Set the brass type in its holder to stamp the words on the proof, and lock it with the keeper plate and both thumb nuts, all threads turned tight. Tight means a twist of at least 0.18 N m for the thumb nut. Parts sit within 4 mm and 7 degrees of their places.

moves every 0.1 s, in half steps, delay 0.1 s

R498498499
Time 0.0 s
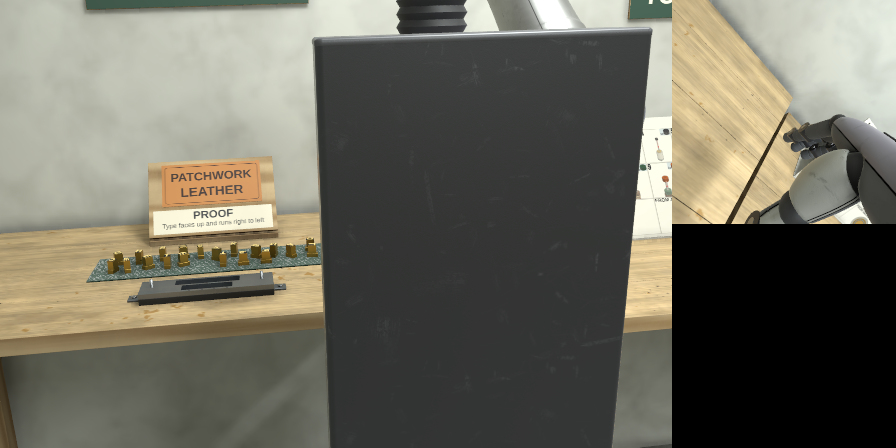C516 R579553552500600500496500600081t513490603i518589604m503590605r489590602e554473470

Rm500499500
Ri498500500m500484499r500491501
Ri496500500m500463488r500464495
Ri496500500m501453468r502447472
Ri497500500m502465463r502458456
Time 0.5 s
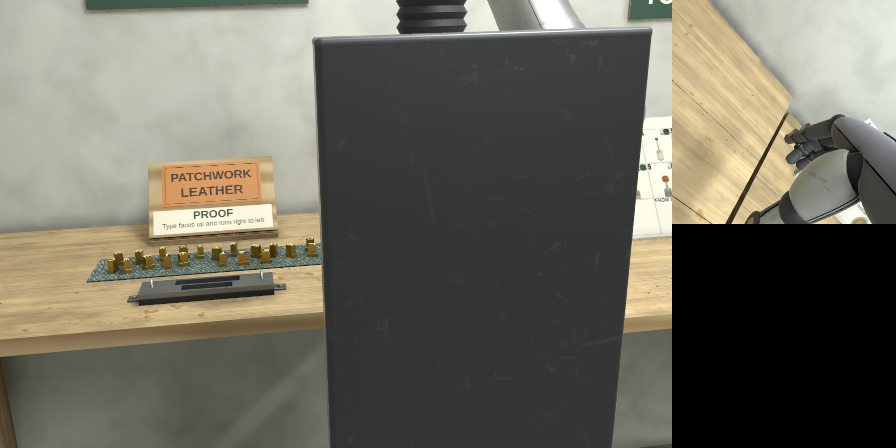C516 R579553552500600500496500600072t513490603i515589604m503561599r489564601e554473470

Rm501485474r502482464
Rr501497483
Rm500499495r500499494
Rm500500496r500500495
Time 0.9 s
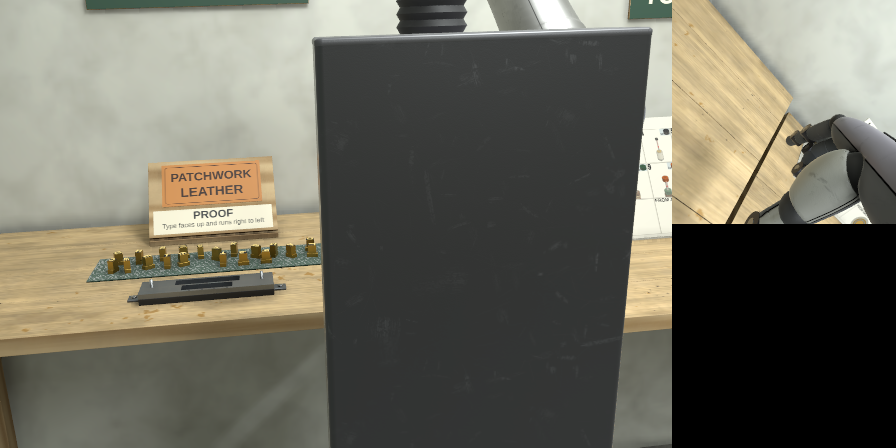C516 R579553552500600500496500600060t513489603i513589604m505536566r492534560e554473470

R498500499
Re505492504
Re509484508
Re515474510
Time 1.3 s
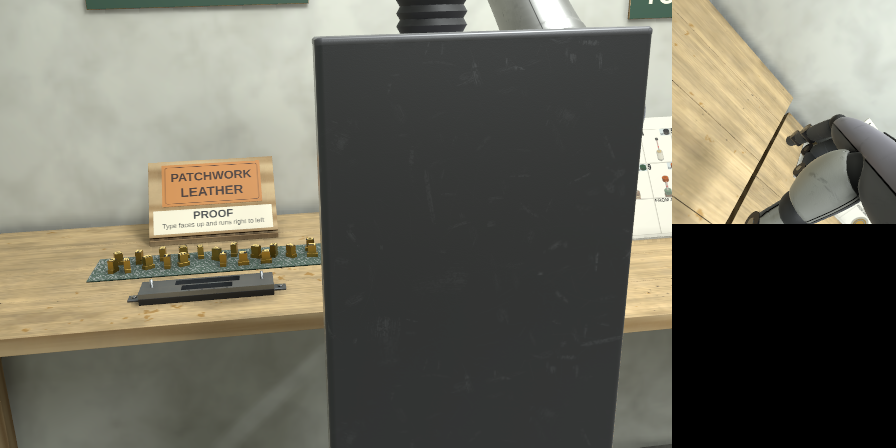C516 R579553552500600500496500600061t513489603i513589604m505537563r491534555e554473470

Re518468512
Re521464515
Re521466515
R497498497e521468512
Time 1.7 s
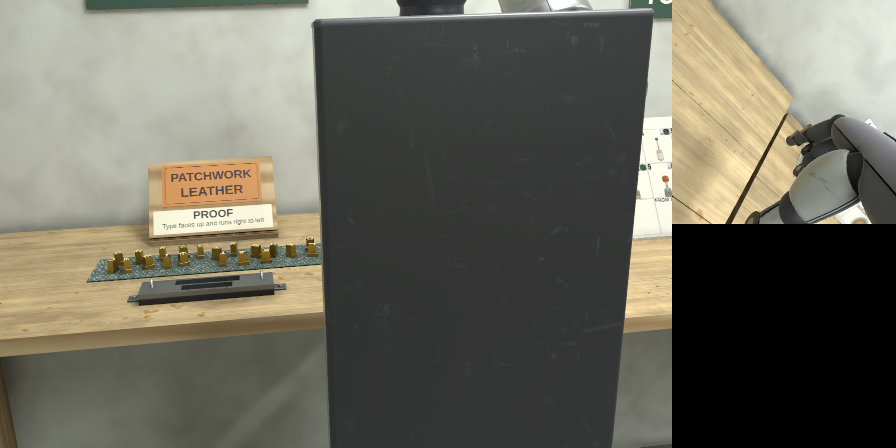C516 R579553552500600500496500600061t513489603i513589604m505537563r491534555e556468472

R497498497e515476510
Re511484506
hold
hold
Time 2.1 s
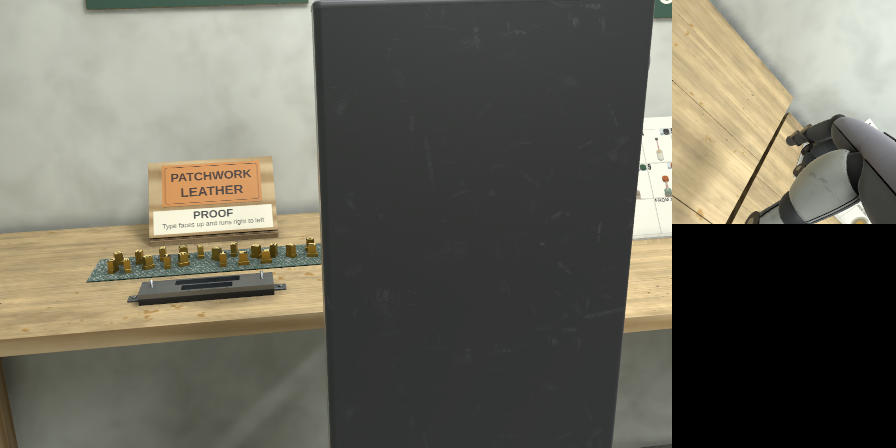C516 R579553552500600500496500600061t513489603i513589604m505537563r491534555e559464474

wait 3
R497500495500500503500
R495504491501500506500e504498498
R493510484501502508500e508498499
R492514478503502513500e511498499
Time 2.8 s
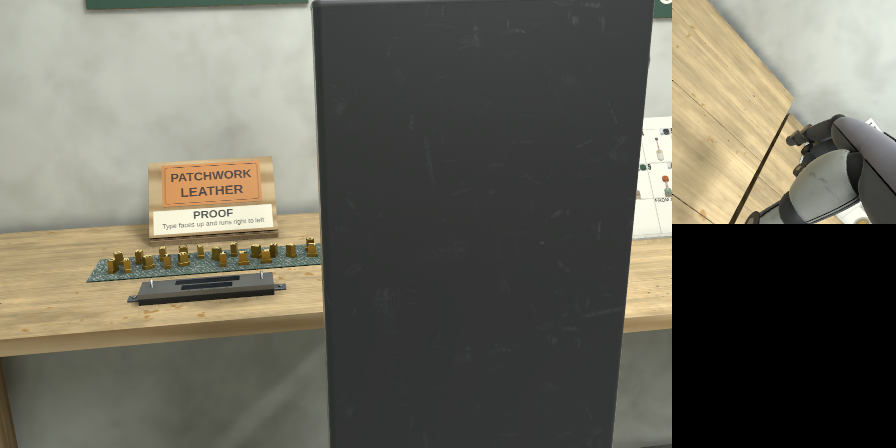C516 R578553551498600500496500600061t513489603i513589604m505537563r491534555e560464474

R492520472503504518500e517496498
R490522468506506521500e521496496
R489524466508508522500e524496496
R490526461509512523500e527494496
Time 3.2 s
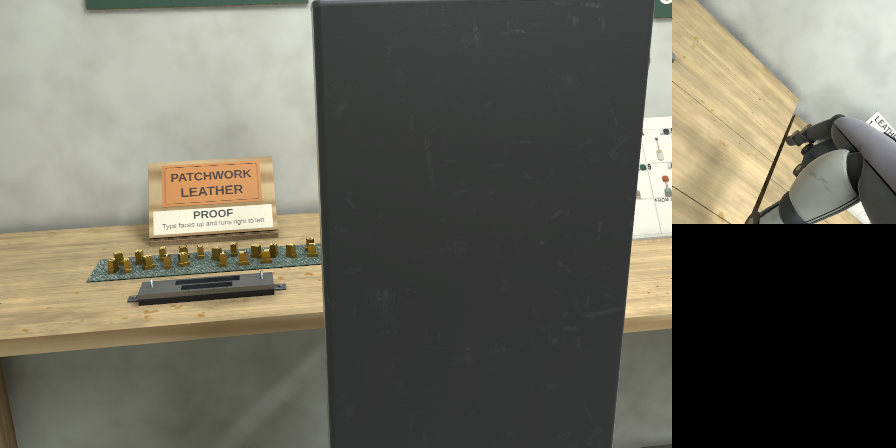C516 R577557547489599502498498600061t513489603i513589604m505537563r491534555e562463474

R494526459511516522500e529494496
R500526456513520519500e533494494
R508526452513524513500e535494492
R515528447512526510500e538494492
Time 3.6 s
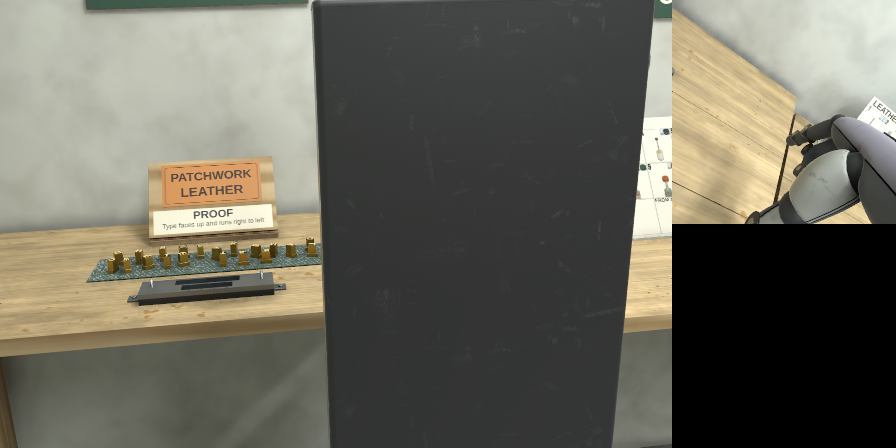C516 R576561541477597510507492599061t513489603i513589604m505537563r491534555e566462473

R521530442510530503500e538496492
R528534435505534497500e538496492
R534536427499536492500e536496491
R537536419495536488500e533498491
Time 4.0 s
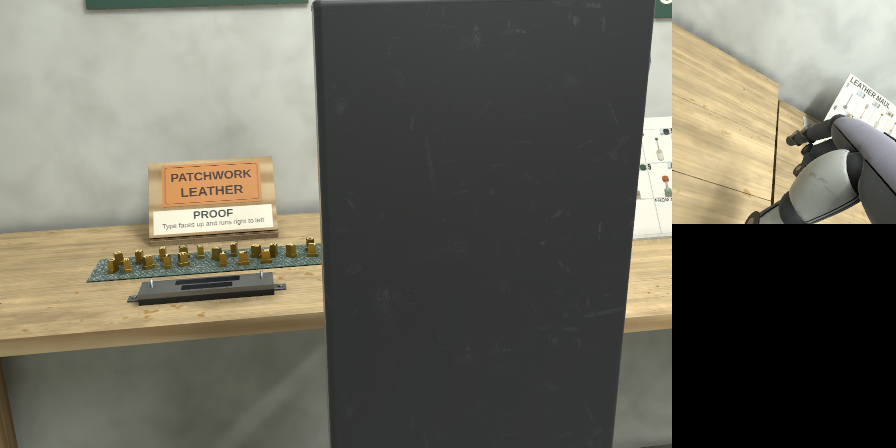C516 R579566532478596519524487596061t513489603i513589604m505537563r491534555e572461472

R537538414489534486500e533498491
R535536410483532483500e530498491
R530534406478530482500e528500492
R526530408477526484500e522500492
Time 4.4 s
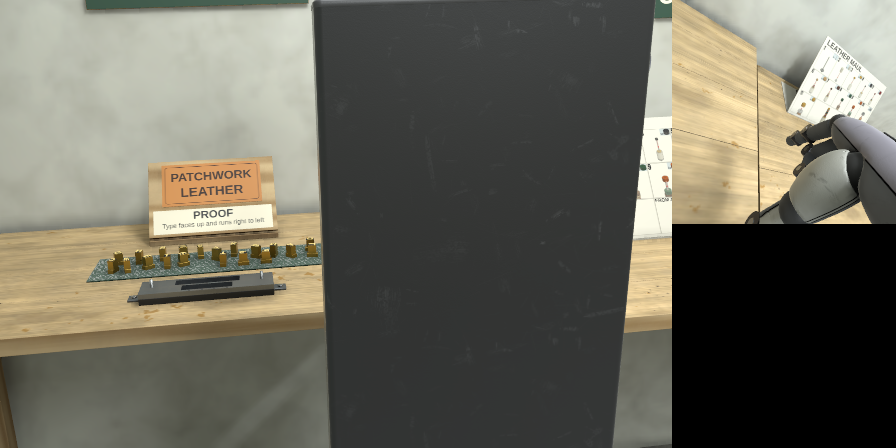C516 R586572519488598516541490591061t513489603i513589604m505537563r491534555e578461470

R520526416476522485500e519500492
R514522426479516488500e515500494
R510516441482512490500e511500496
R505510455488508493500e507500498
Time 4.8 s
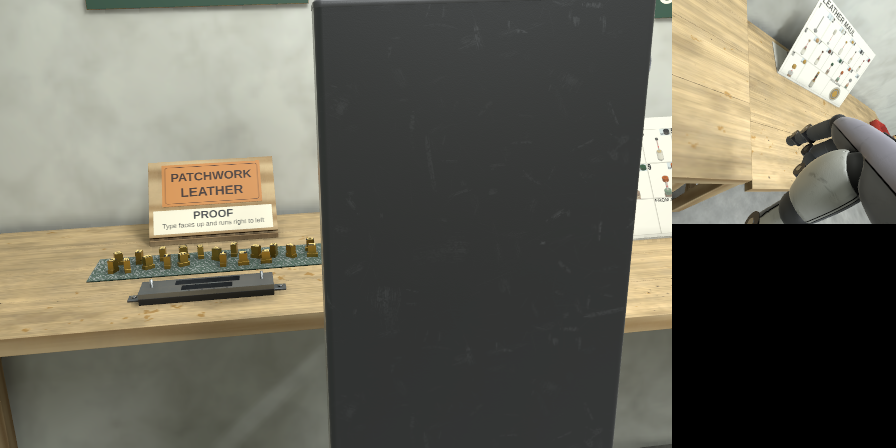C516 R590577505497600505551497586061t513489603i513589604m505537563r491534555e582461469

R503506474491506495500e504500498
R500502487e503500500
hold
hold
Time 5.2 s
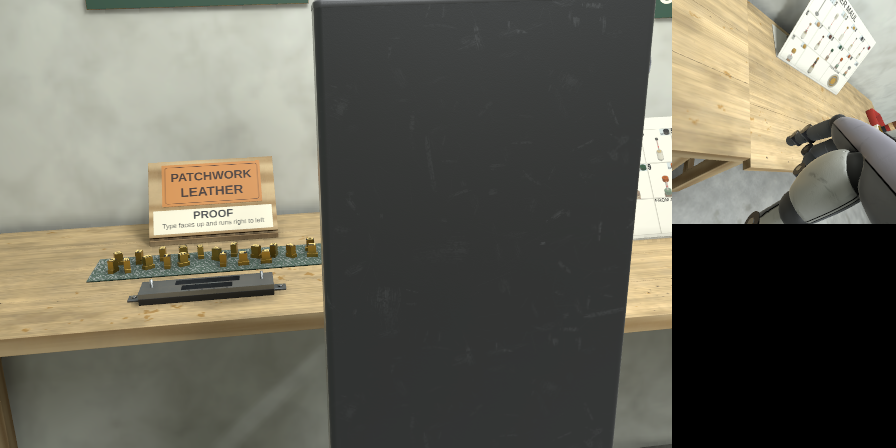C516 R591578501500600500554500584061t513489603i513589604m505537563r491534555e583461469

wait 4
R496496499
hold
hold
hold
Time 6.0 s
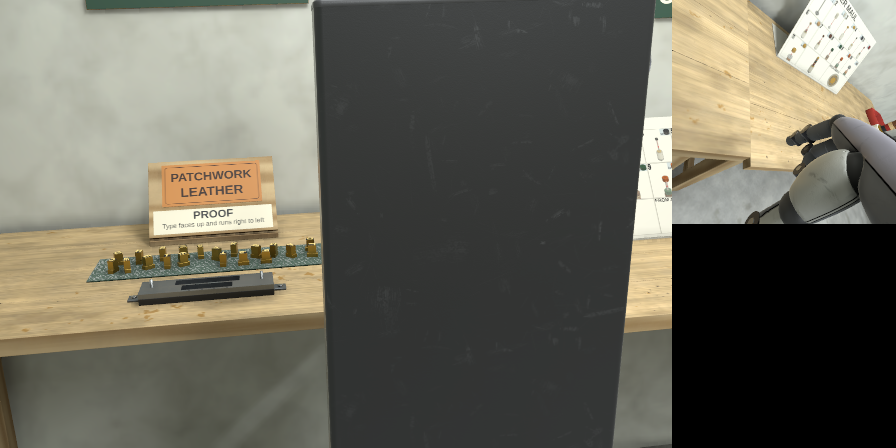C516 R591578501500600500554500584061t513489603i513589604m505537563r491534555e583461469

hold
hold
B501504500
B503511501
B505520502
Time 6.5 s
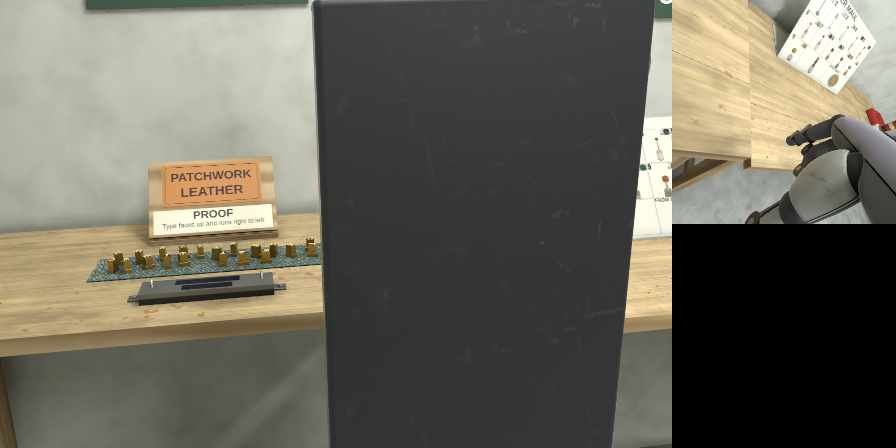C516 R590578501500600500554500584061t513489603i513589604m505537563r491534555e582461469

B508528503
B510536504
B512543505
B513550505
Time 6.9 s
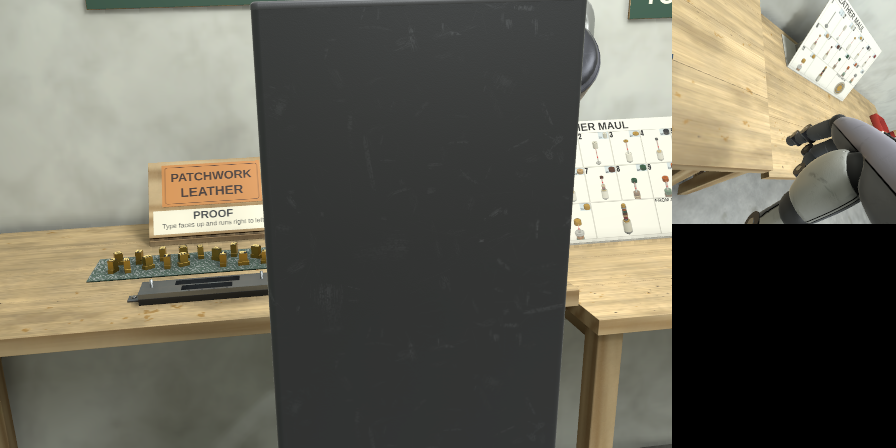C516 R576578504500600500553500585061t513489603i513589604m505537563r491534555e570461472

B515555505
B516560506
B517564507
B517567507
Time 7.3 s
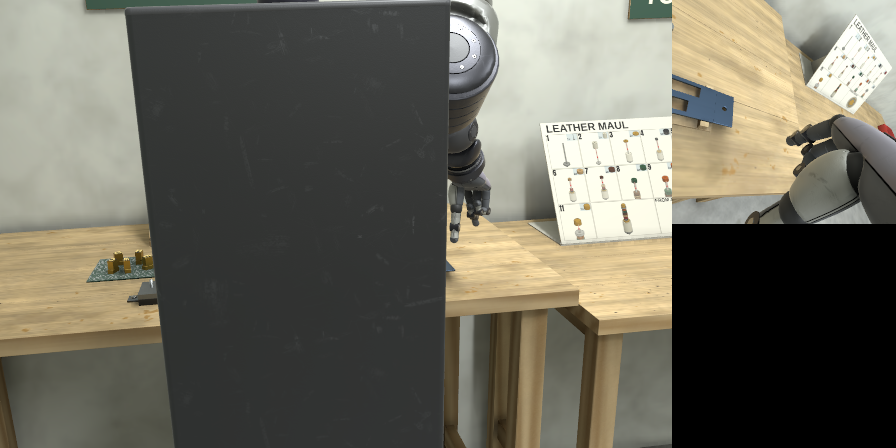C516 R550578510500600500551500586061t513489603i513589604m505537563r491534555e546461477

B518569507
B519570507
B519571507
B518570507
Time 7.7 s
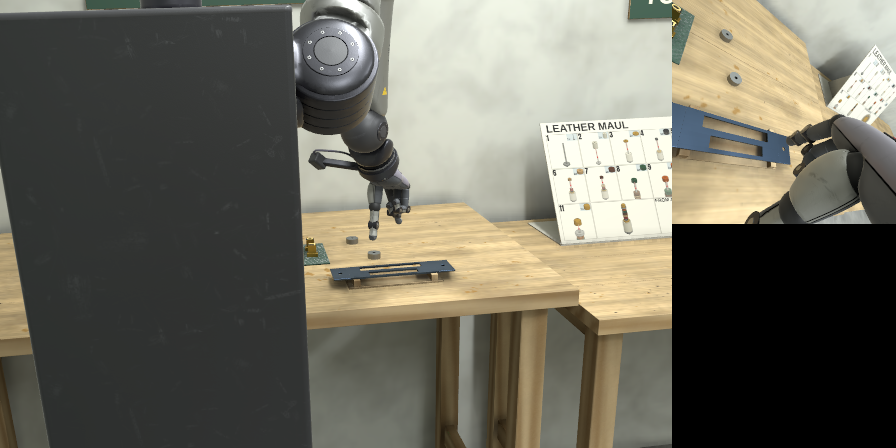C516 R518578517500600500550500587061t513489603i513589604m505537563r491534555e516461484

B518568507
B517564507
B516561507
R501500498 B515556506
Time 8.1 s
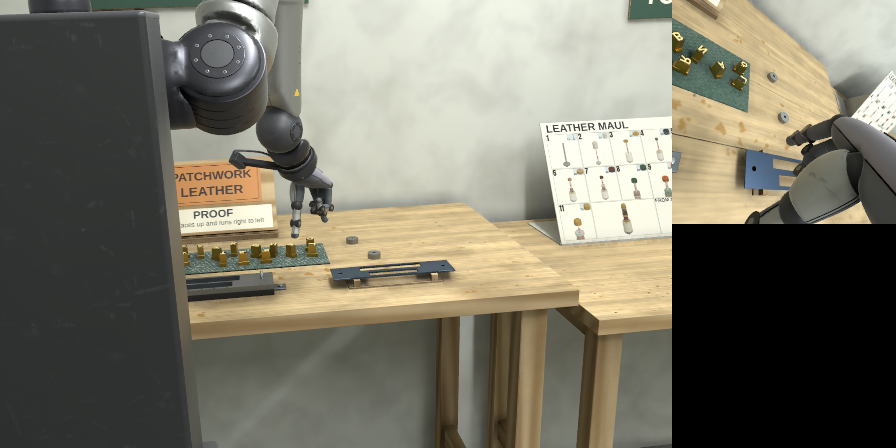C516 R487578523500600500548500588061t513489603i513589604m505537563r491534555e485461490

B514551505
B512544504
B510537504
B508530503
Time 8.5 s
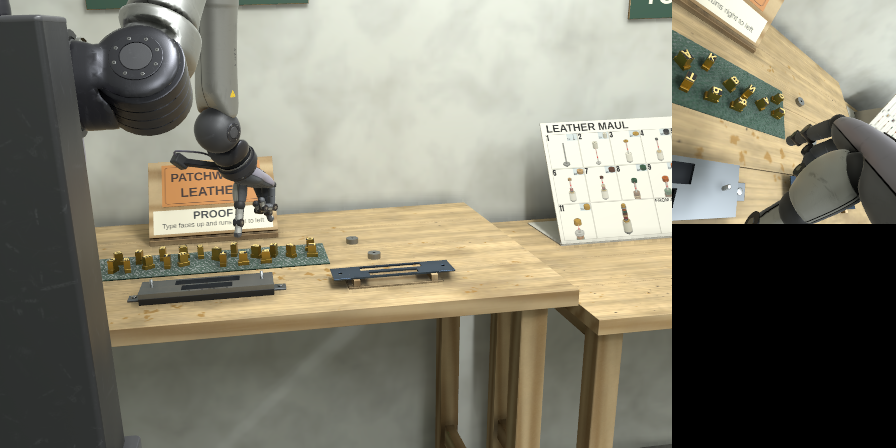C516 R464578527500600500547500588061t513489603i513589604m505537563r491534555e462461494

B506522503
B504514502
hold
hold
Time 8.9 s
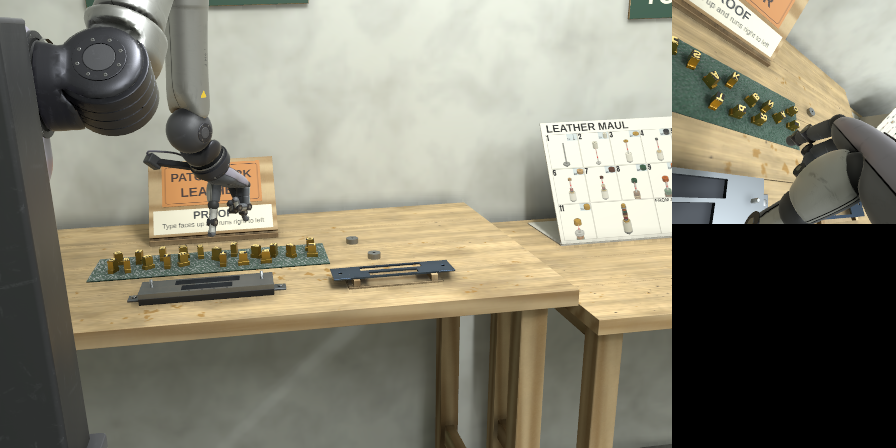C516 R455578528500600500546500589061t513489603i513589604m505537563r491534555e451461496

hold
R494502495500486500500t500508501i500492501 B500501500
R482506493500470500500t500512501i500489501
R472510487500448500500t500513501i500486501
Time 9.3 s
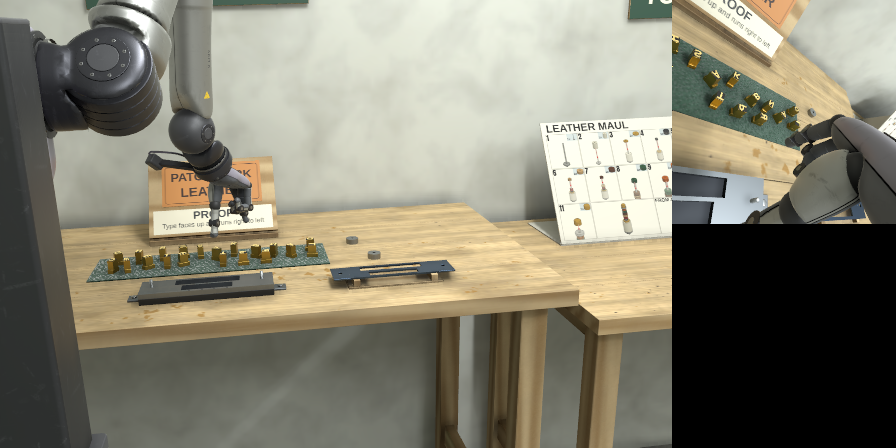C516 R455578528500600500543500590053t513494604i513583605m505537563r491534555e451461496

R464516484500432500500t500512500i500487500
R462518480500420500500t500512500i500487500
R460520480500414500500t500512500i500488500
R458518479500414500500t500511500i500495500
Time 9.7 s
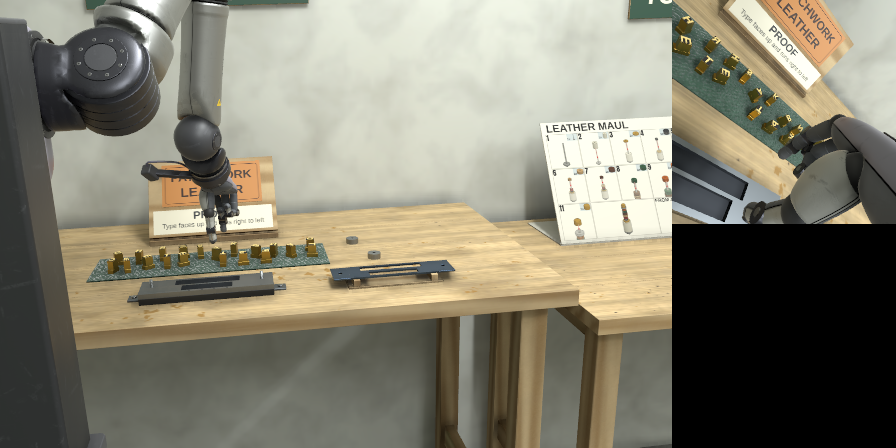C516 R450581526500600500507500600029t513510605i513567605m505537563r491534555e458463496

R455518479502412501500t500508500i500495500
R457520480502412501500t500500499i500496500
R460520480500414500500t501509498i501485497m500500498r500500499
R466516482500426500500t500502500i500497500m501500500r500500501
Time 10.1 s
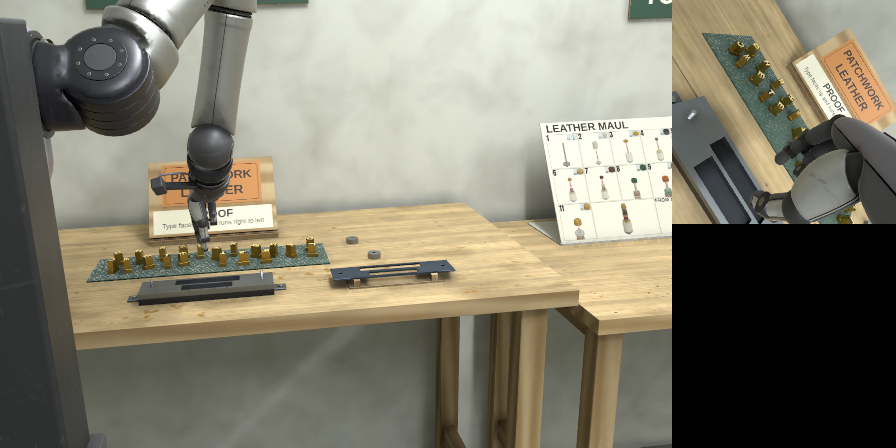C516 R443584522500600500460500592018t513517604i513560605m505536562r491534555e468467494

R472512487500442500500t501513498i501490498m500500499r500500499
R481506492500464500500t499498501i499506501m500500501r500500501
Ri499505501
hold
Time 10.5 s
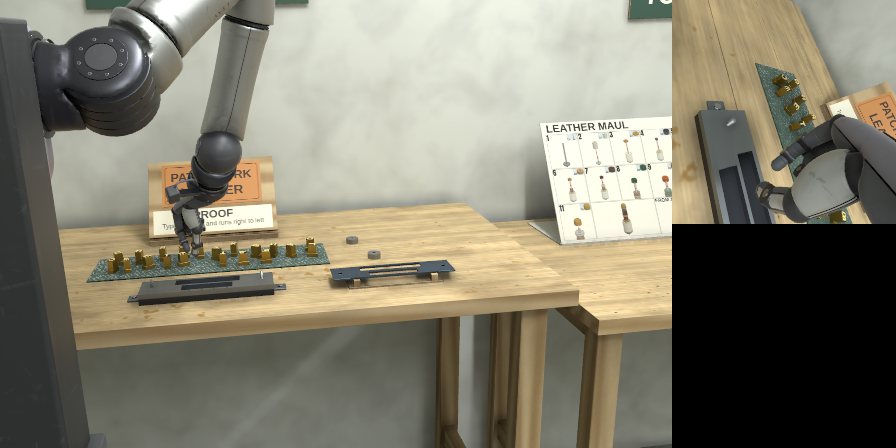C516 R439586520500600500434500575009t513524604i513555605m505536562r491534555e475471493

R497500497500498500500
Rt500499500
hold
R504500508500498500500
R513502526500494500500
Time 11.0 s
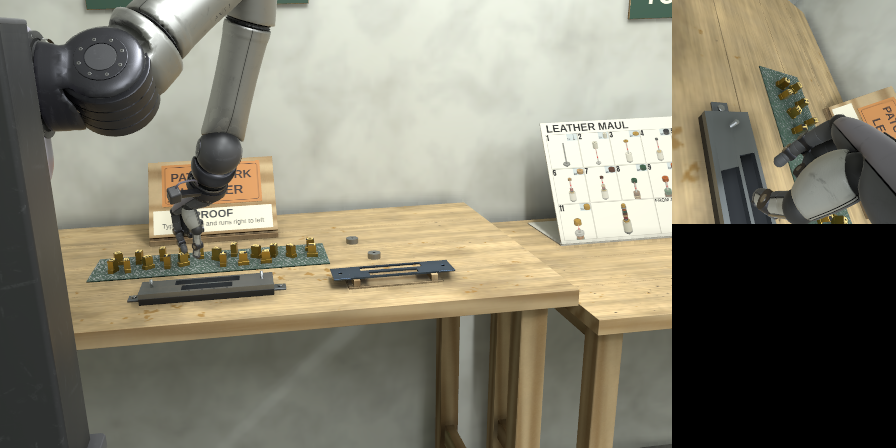C516 R439586520500600500432500574015t512520604i513559605m505536562r491534556e476472492

R526504544500490500500
R536508560500482500500
R545510568500478500500
R549512576501472498500e633664404
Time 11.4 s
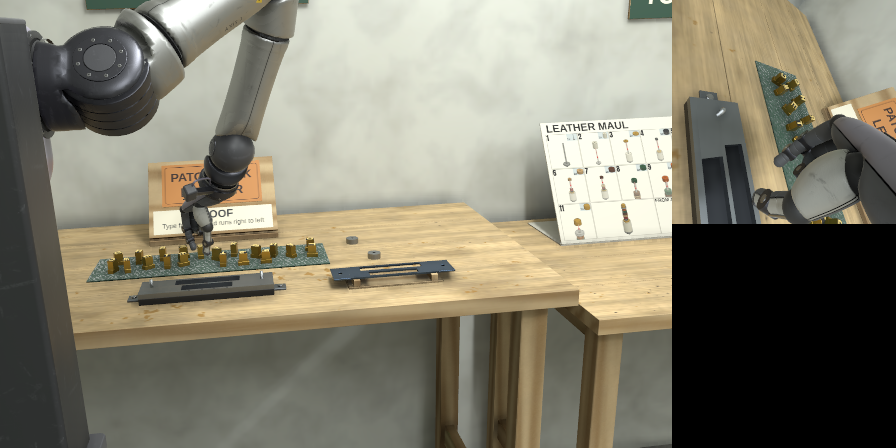C516 R443587527500600500427500569015t512520604i513559605m505536562r491534556e484477488

R558512581501464498500e592660428
R564512583500456497500e537618484
R567512588498440499500e494570536
R565510597499428502500
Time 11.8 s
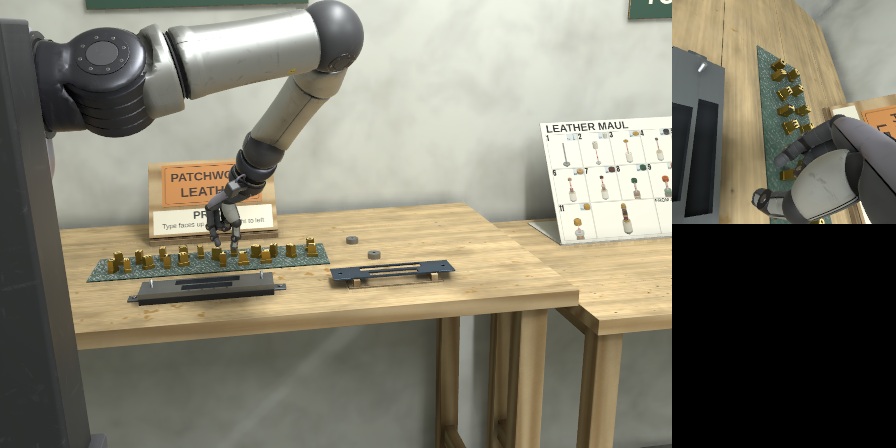C516 R452590540501600499415502553015t512520604i513559605m505536562r491534556e501500477

R560510601500416503500
R551510596502414504500
R538508577503424505500
R527508556502438504500
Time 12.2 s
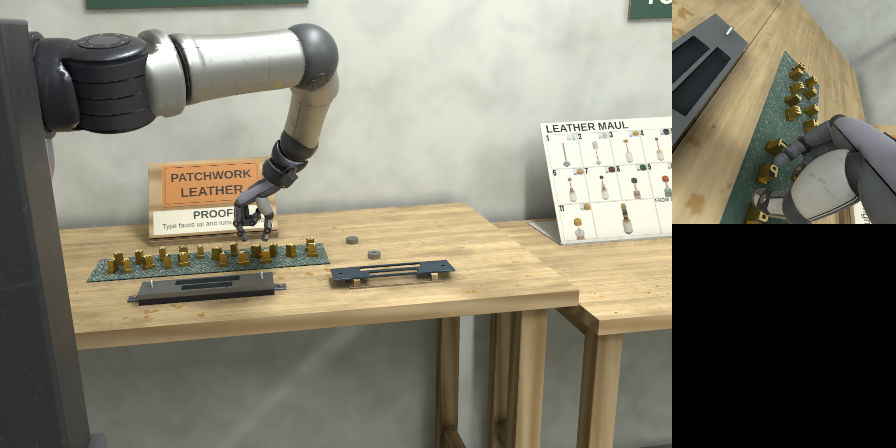C516 R463592556501600499401502511015t512520604i513559605m505536562r491534556e493507492

R516504531503462503500
R509502515502480501500
hold
hold
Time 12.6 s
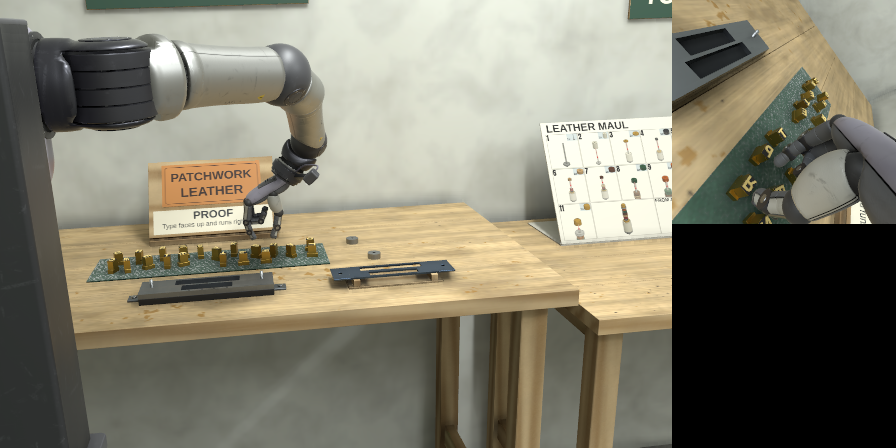C516 R466593562499600500401499490015t512520604i513559605m505536562r491534556e483514502

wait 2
R500504497501502498500
R500512497
R501520496
R500528497500502500500
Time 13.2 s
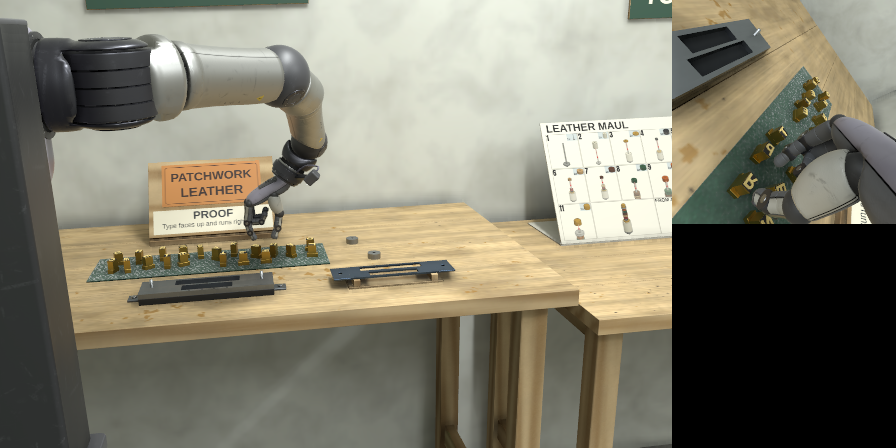C516 R466593562500600500401500490015t512520604i513559605m505536562r491534556e482514503

R498530499
R498528499
R498524499
R498518499
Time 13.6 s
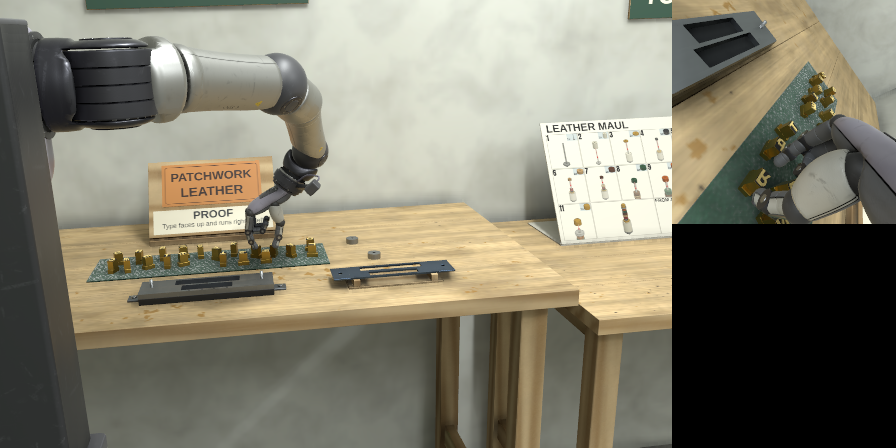C516 R466598562500600500400500490015t512520604i513559605m505536562r491534556e481518504

hold
hold
hold
hold
